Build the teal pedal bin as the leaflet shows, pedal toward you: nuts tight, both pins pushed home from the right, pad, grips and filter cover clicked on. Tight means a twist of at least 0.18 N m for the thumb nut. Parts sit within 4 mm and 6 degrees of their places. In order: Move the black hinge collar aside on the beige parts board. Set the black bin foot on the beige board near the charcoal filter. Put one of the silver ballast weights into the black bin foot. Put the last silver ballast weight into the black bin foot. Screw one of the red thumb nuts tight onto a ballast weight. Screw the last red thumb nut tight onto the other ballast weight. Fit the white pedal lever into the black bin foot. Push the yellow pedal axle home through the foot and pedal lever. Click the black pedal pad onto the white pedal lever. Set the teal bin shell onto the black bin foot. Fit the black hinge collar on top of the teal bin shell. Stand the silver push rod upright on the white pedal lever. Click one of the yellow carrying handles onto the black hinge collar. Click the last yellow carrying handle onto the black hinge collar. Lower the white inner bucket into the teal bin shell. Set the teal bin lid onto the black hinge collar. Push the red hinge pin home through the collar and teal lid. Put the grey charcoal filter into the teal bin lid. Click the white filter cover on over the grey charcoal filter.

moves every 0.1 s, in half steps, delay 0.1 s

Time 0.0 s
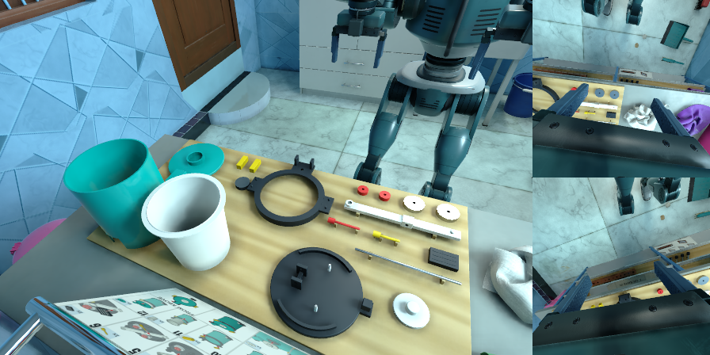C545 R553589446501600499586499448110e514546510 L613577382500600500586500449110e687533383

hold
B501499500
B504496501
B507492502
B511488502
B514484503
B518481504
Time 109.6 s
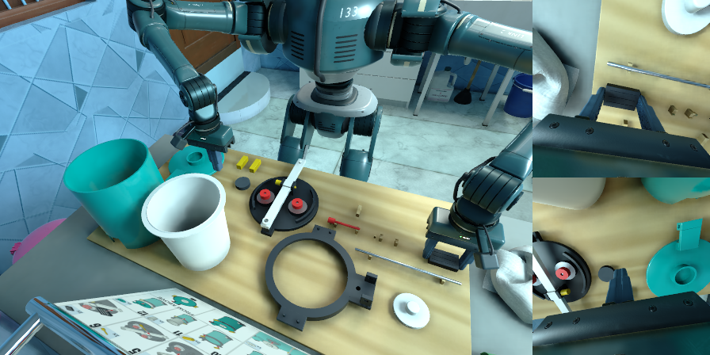C545 R454626385501600500409501540000e417545445 L578646322499600499410500543053e632566369

L500500500500500500490
L500500500500500500490
L500500500500500500490
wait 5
R523502487504514498500 L498478501
R544504472506532495500 L493456508
R560504462510556493500 L472448529
R565504460513578489500e522504467 L451450555e497478499
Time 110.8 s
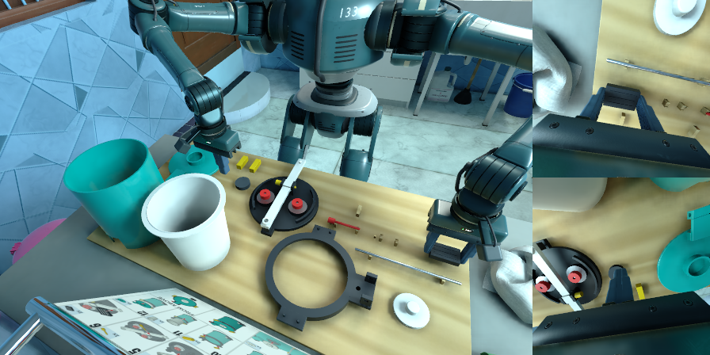C545 R462627380505600504421501562000e422545437 L575638325499600499410500543053e633564370

R569506458512586483500e536510451 L432460575
R570506453511588481500 L418472588
R568506447508588480500 L416484592
R564508445503590479500 L415490595
R557510439499590479500 L413492595e435488467
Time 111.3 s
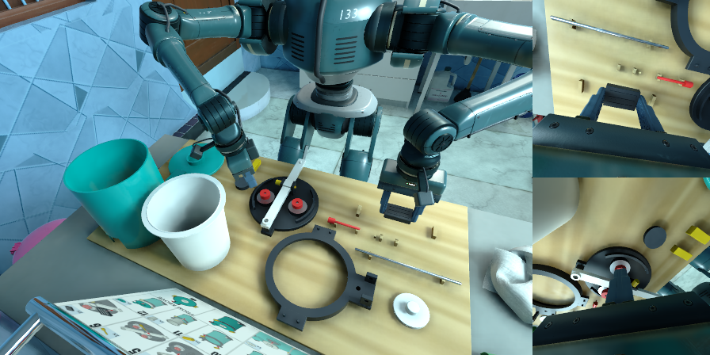C545 R482628366526596501494501600000e430549426 L554631348500600499410501543053e625560365

R550510434497584479500 L413494595
R537512433497564484500 L415494595
R523510442497542490500 L415494595
R510506466497520495500 L414492593e397492474
L415494595e383494483
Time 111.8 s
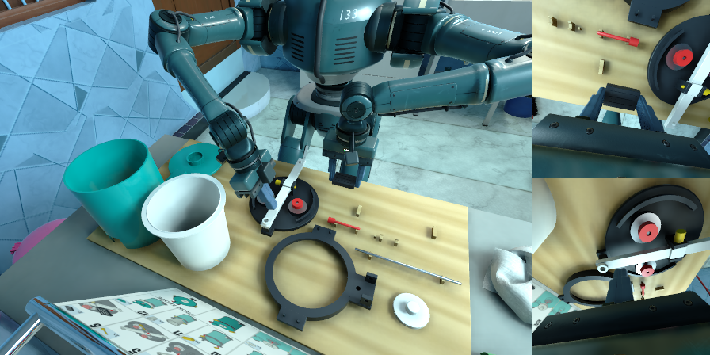C545 R491631351535592484544499590000e436551420 L530629374500600499410501543053e600558356

L415498596e377498493
L420506592e381504502
R500500500 L435512576e400512508
L454516556e427514511
L476512529e465508506
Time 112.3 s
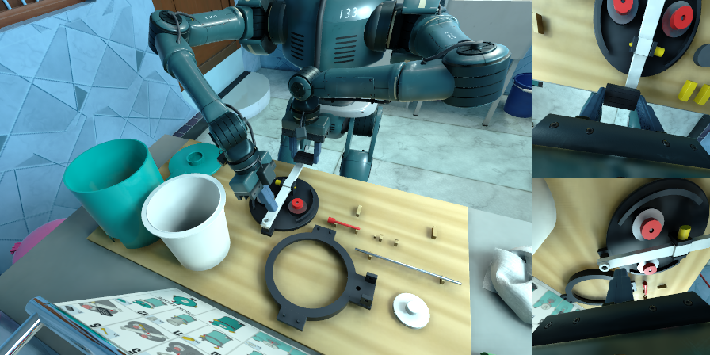C545 R491631351535592483544500590000e436551420 L510631396501600499410501543053e571559356

L493504508e490500503
L500500500
hold
hold
hold
R501512497 L501506497
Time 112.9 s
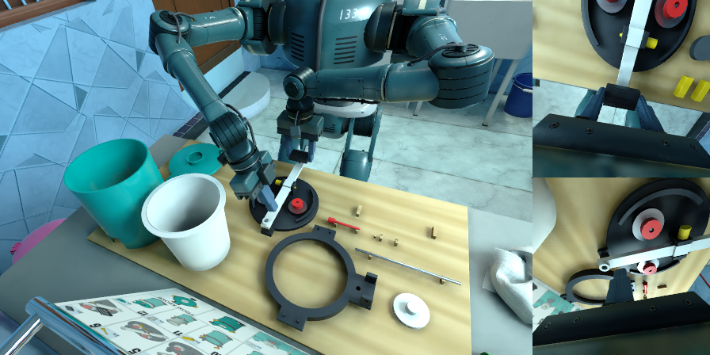C545 R491631351535592483544500590000e435551421 L509631397500600499410501543053e570559356

R503520496 L501514497
R504520498 L501516497
R502514499 L500516500
R500508500 L501512502
R500504500 L500508500
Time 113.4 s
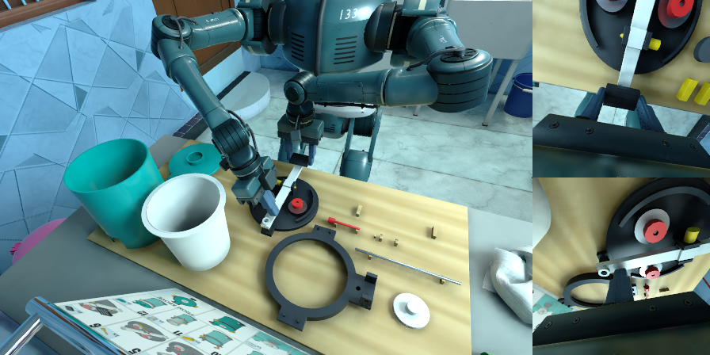C545 R491635351535592483544500590000e436554419 L510635396500600499410501543053e569562356

hold
R500504500 L500502500
hold
hold
R500508500 L500510500
R502514499 L500518500
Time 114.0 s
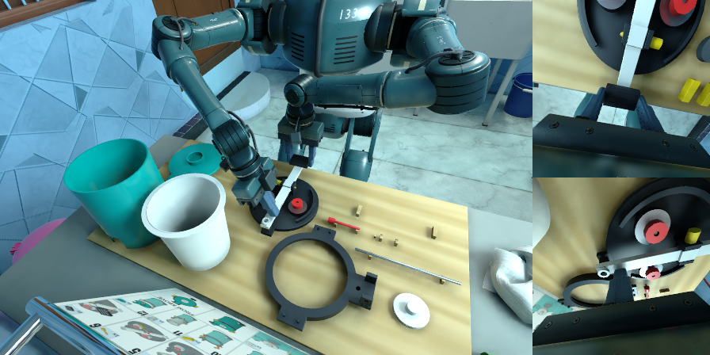C545 R491635351535592483544500590000e436554419 L510636396500600498410501543053e569562356

R502520499 L502526499
R502526499 L501532497
R500530500 L503532496
R498528501 L503528496504502498500
R496522502 L504518498
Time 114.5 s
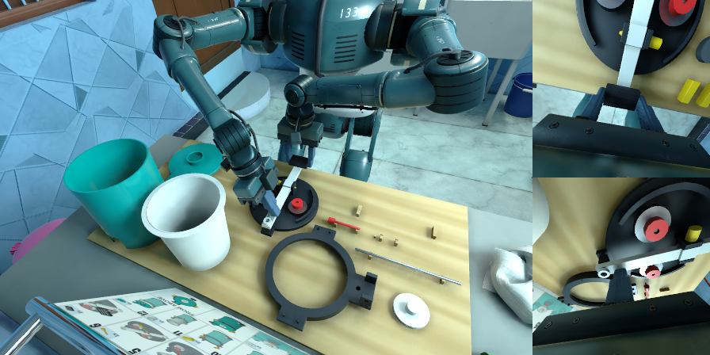C545 R492635350535592482544501590000e437554419 L509636397499600498409500542053e569563356

R496514502 L504508498
R496512502 L504498498
R496508502 L502490499
L502490499
hold
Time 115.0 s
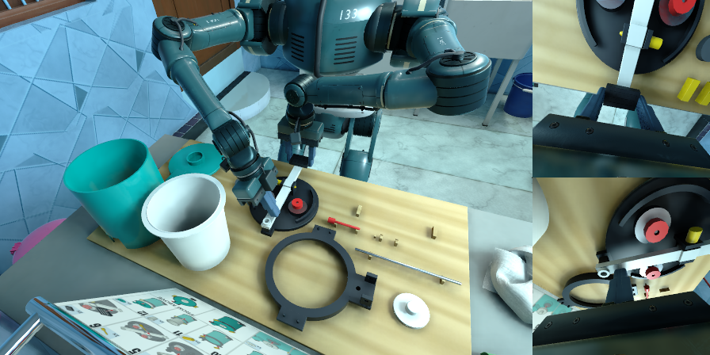C545 R492635350536592483544500590000e436554419 L510635396500600500410500544053e570562356

L499494498
hold
hold
L500500500
L500506500498498501514
hold
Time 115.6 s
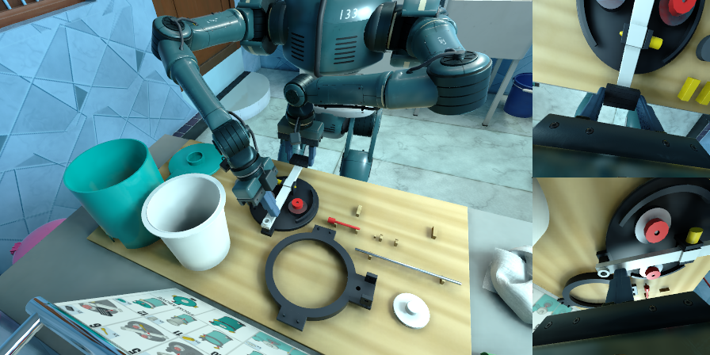C545 R492635351536592483544500590000e436554419 L510635396500600500410500544053e570562356

R498508501 L499502498
hold
R498504501 L499498498
R495486503 L500482500
R491462504 L502462495
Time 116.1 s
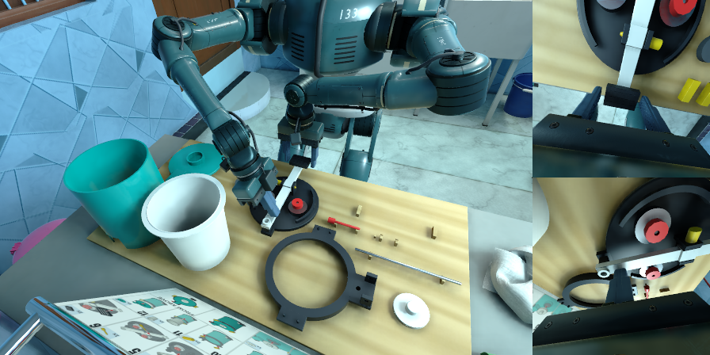C545 R491635351535592483544500590000e436553420 L510635396500600499410501543067e570562356

R478432515501498502500 L508452470
R460418528502494504500 L514454442500500500482
R433418541504488509500 L523466414
R413426551506482513518 L526482394500500500474
R402434554507480514500 L530496383
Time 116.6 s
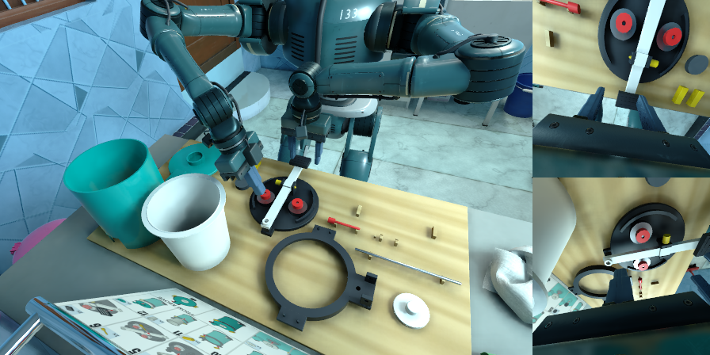C545 R479616358531594487538500593000e427542431 L514624381500600499410500543048e585557355

R393442554507478514521 L529504381
R387446552505478515500e470474561 L531506381e546502502
R385448547505478515500 L529506381
R383448543503478516500 L530506383
R379450539504476518500 L529508386
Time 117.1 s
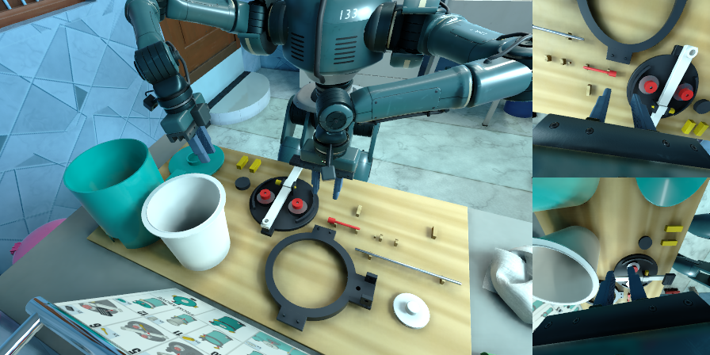C545 R449600371519598495518501598023e419536448 L522624349500600500410500543036e597558355

R376454538504478518500 L524506406
R375462536502478517500 L516504432499502498500
R371478531501478515500 L508502465
R372494524502482514500e493504517
R393506518501488511500 L500502500
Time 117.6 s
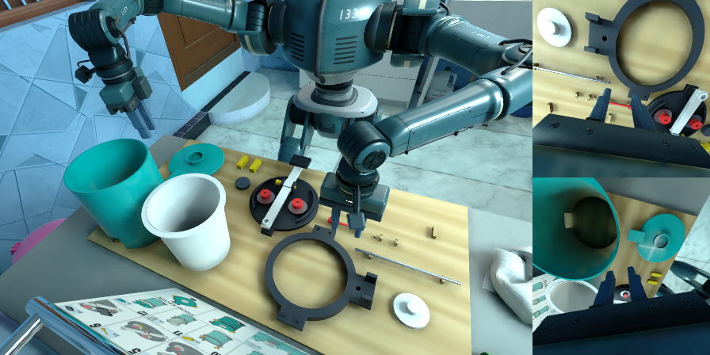C545 R414590380505600499497501600023e415536456 L527626330500600501410500544036e597560355

R423510511501494506500
R458510505 L500500500
hold
hold
hold
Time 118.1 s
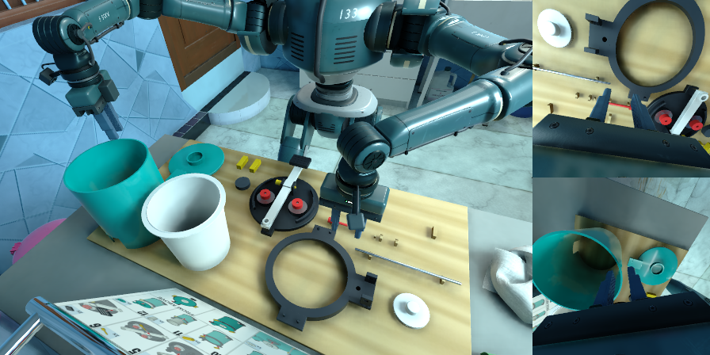C545 R400591382501600500493500600023e414538456 L527626330500600500410500544036e597560355

hold
R500500500
R500504500
R501516497
R500526496500498500500
R499532498
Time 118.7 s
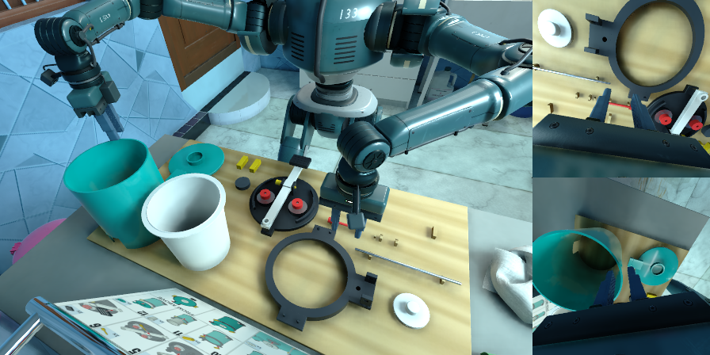C545 R401594382501600500493500600023e414539456 L527626330500600500410500544036e597560355

R498534501
R498538501
R500532500
R500518500
R500508500
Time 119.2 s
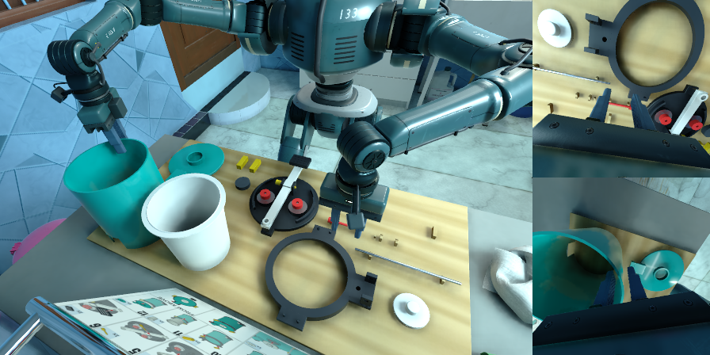C545 R400603382501600500492500600023e413542456 L527626330500600500410500544036e597560355

hold
hold
R500498500500500500477
hold
hold
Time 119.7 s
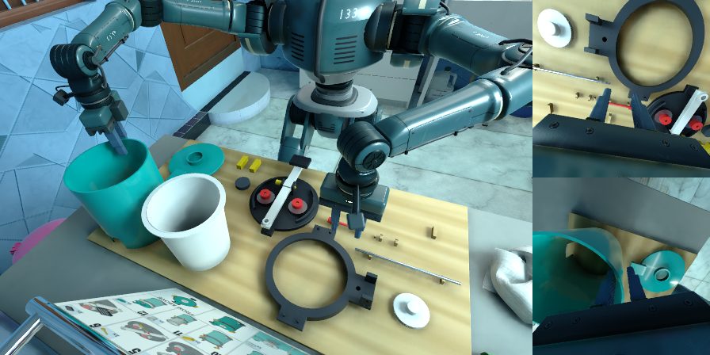C545 R400603382501600500492501600013e413542456 L527626330500600500410500544036e597560355

hold
hold
hold
hold
R502500499501500502500
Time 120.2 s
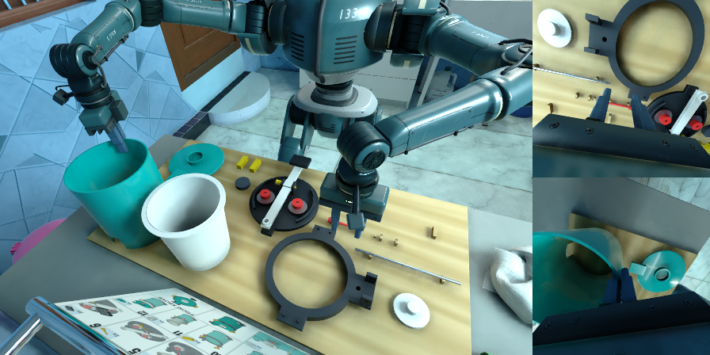C545 R400603382501600499493501600004e413542456 L527626330500600500410500544036e597560355

hold
hold
hold
R500482500
R502462504
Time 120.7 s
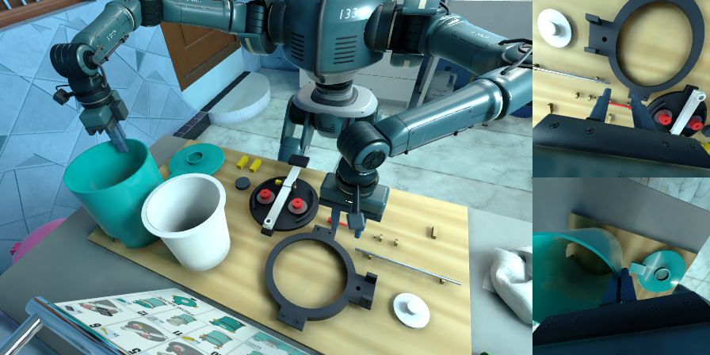C545 R400602382500600501493499600004e413542456 L527626330500600500410500544036e597560355

R517440516
R533428537497500499500
R554432556e495472567
R570444566e494478576
R581456567e495488569
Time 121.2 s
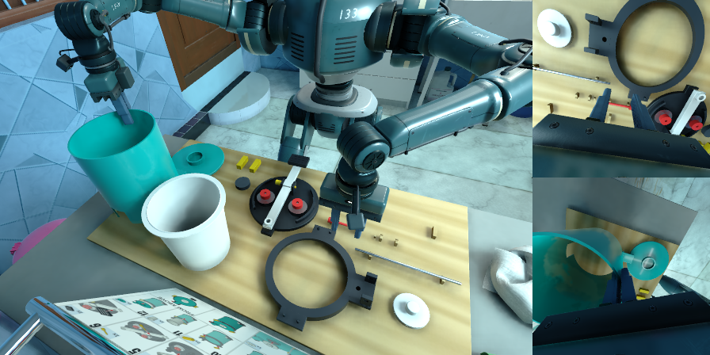C545 R411585393500600500492500600004e412535469 L527626330500600500410500544036e597560355

R590462561e497492559
R596468551e502490541
R603472539e505486524
R609476523e510476502
R612480506e517466481
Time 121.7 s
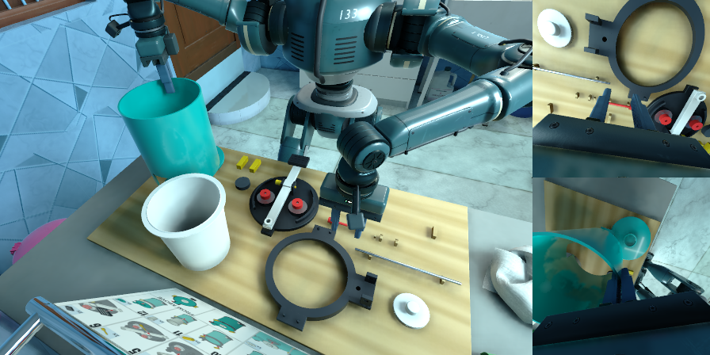C545 R438577406500600500492500600004e413531477 L527626330500600500410500544036e597560355

R612486488e525460459
R612490475e531456445
R612494466e539454434
R611498459496500497500e548458428
R608502457e553462426
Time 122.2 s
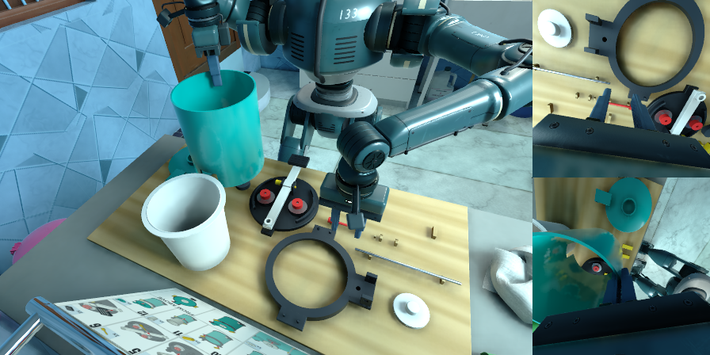C545 R468575401500600500492500600004e424519461 L527626330500600500410500544036e597560355

R605508456
R601520456
R592534460
R564544471
R534544483
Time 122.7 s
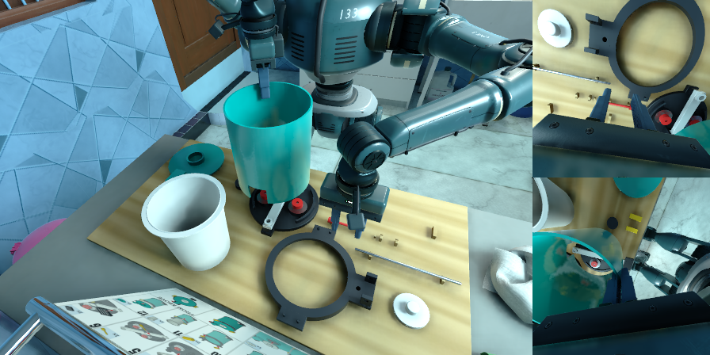C545 R493582391501600500492500600004e438514442 L527626330500600500410500544036e597560355

R513528494
hold
hold
hold
R503506496
R504516494
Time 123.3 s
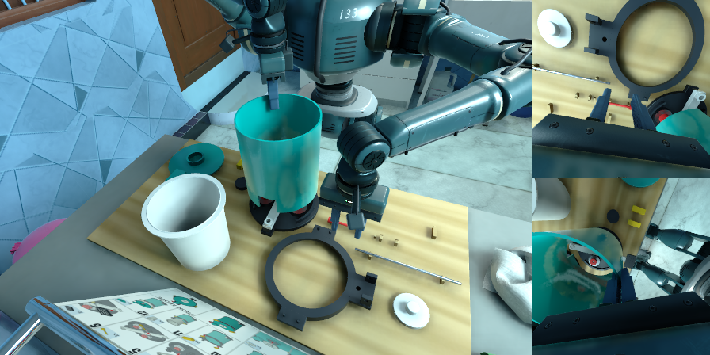C545 R495586390502600500492500600004e439516439 L527626330500600500410500544036e597560355

R503532496
R500542500
R500534500498500501500
R499518498
R500506500
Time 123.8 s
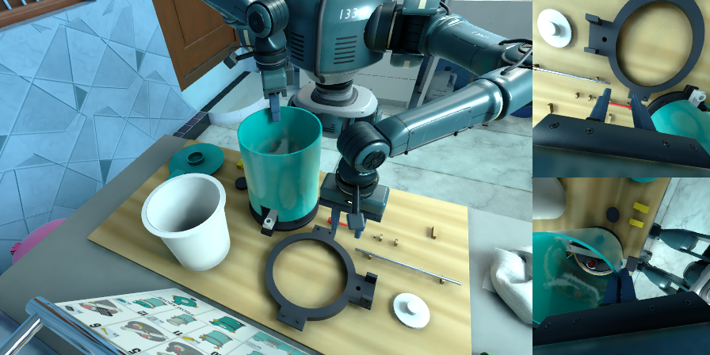C545 R495595390501600500492500600004e439518436 L527626330500600500410500544036e597560355

R500500500497500499500
hold
hold
R500502500
R501508502
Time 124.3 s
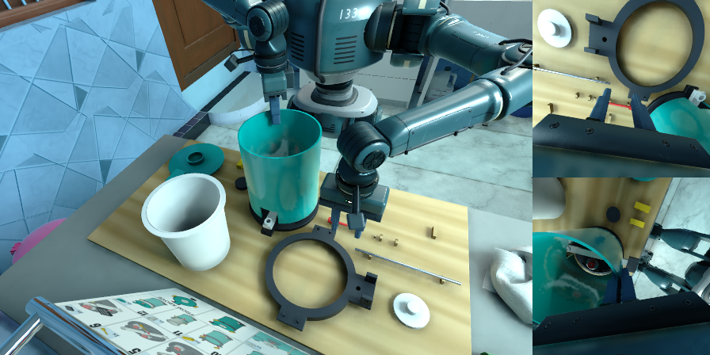C545 R495596390502600500492501600004e439518436 L527626330500600500410500544036e597560355

R499514503
R500518500
R500516500
R500512500
hold
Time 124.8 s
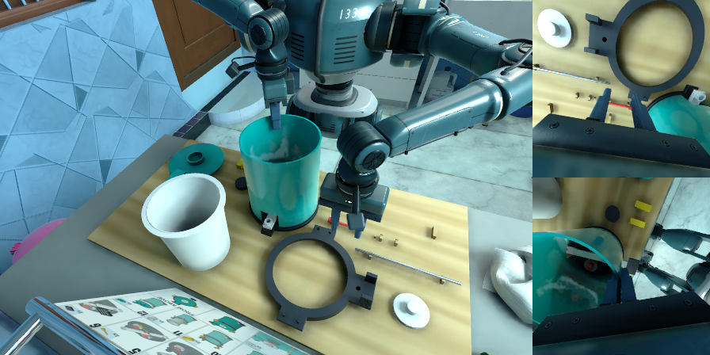C545 R495600390502600500492500600004e439520435 L527626330500600500410500544036e597560355

R499502498
hold
hold
R499504498500500500518
hold
R500502500
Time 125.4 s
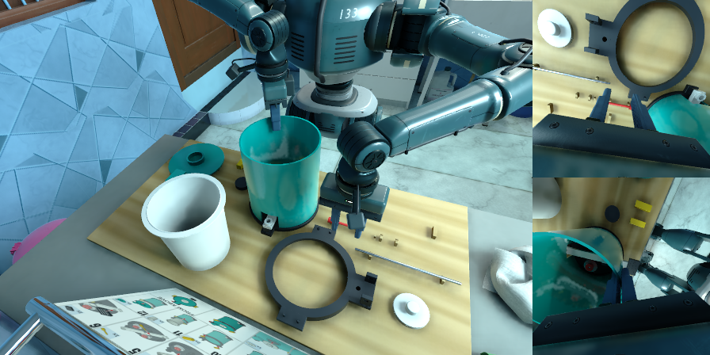C545 R495601390502600500492500600014e439520435 L527626330500600500410500544036e597560355

hold
R500488500 L486502498
R500470500 L461510492
R498456501 L430518487
R498450501 L401524483500498500500
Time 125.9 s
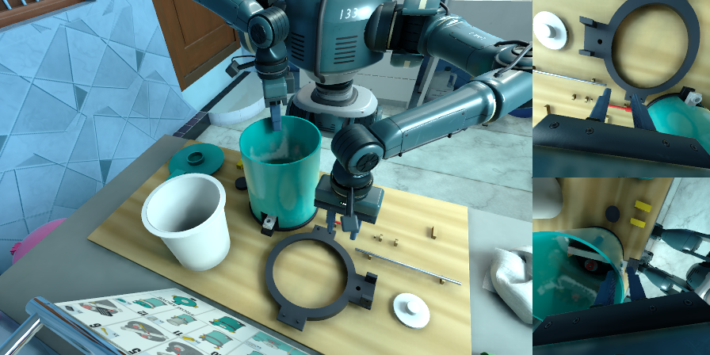C545 R495596390502600500492501600022e439518437 L521627329500600500410500544036e588562354

R487452506500498500500 L385530487
R466460517500496500500 L381532493
R443484530500488500514 L394530498
R423516537500480500500e444520558 L419528502
R414546537501472502500 L449520500
